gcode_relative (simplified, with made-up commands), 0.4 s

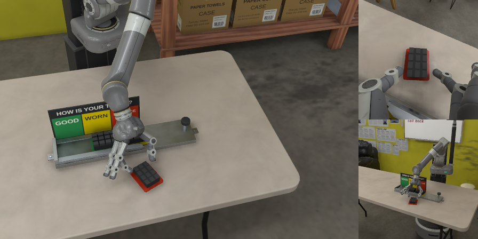R 710 -208 53, 60 -1 -80, 5 -100 5, 75, tips 0 -51 176, 30 125 157, 0 47 177, -30 122 159. Base. Camera 1528 -683 1301, -54 42 -73, 57 82 5

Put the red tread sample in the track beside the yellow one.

G91 G1 X6.0 Y0.9 Z-20.6 A0.0 B0.0 C0.0 S60.0
M100 (thumb) 0.0 4.7 0.1
M100 (index) 0.0 0.8 0.2
M100 (middle) 0.0 -5.7 0.1
M100 (ring) 0.0 0.4 -0.7
